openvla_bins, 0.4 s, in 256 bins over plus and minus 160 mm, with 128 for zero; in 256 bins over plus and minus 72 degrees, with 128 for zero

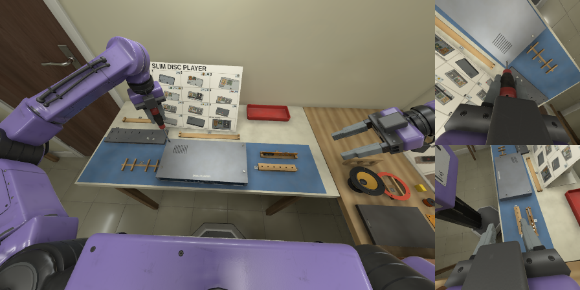R 344 0 400, -70 36 61, 7 -82 57, 55. L -221 -102 537, 0 56 83, -87 40 -28, 30. Base. Head 2 55. Camera 587, 0 -57 -82

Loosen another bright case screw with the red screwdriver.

128 128 128 128 128 128 149 130 126 129 128 76 53 0 128 128 128 128 128
